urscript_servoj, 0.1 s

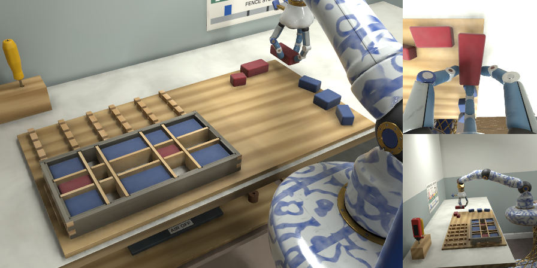R joints 5 62 -44 58 40 73 76, 613 -258 882, 0 -1 -100, -49 -87 1, 38, tips 0 -29 146, 24 16 146, -20 11 144. Torso joints 506. Base. Camera -208 515 1427, 69 -40 -60, -50 -87 0
servoj([0.0955, 1.0870, -0.7727, 1.0053, 0.6935, 1.2777, 1.3325])
rq_move(187)
set_thumb([0.000, -0.029, 0.146])
set_index([0.024, 0.016, 0.146])
set_middle([-0.020, 0.011, 0.144])
set_torso([0.506])
set_base([0.000, 0.000, 0.0000])

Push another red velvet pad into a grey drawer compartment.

servoj([-0.0196, 0.9741, -0.7838, 1.1739, 0.6540, 1.2464, 1.3004])
rq_move(213)
set_thumb([0.000, -0.018, 0.143])
set_index([0.014, 0.004, 0.141])
set_middle([-0.014, 0.007, 0.141])
